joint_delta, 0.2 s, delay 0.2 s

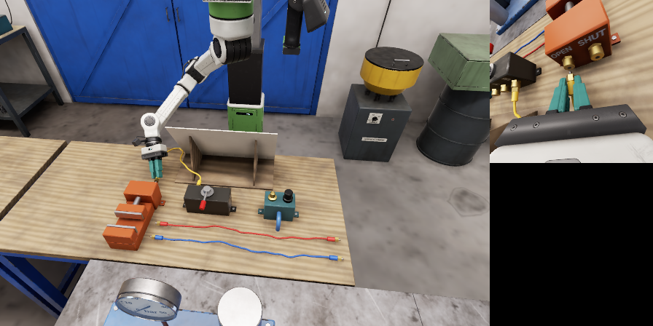R joints 145 59 -126 95 -68 41 -62, 528 -303 58, 74 23 -63, 0 -94 -34, 14. Torso joints 588. Base. Camera 1309 154 900, -73 -9 -68, -11 99 -1

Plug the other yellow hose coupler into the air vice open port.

R486498502500495490513486 B500500500
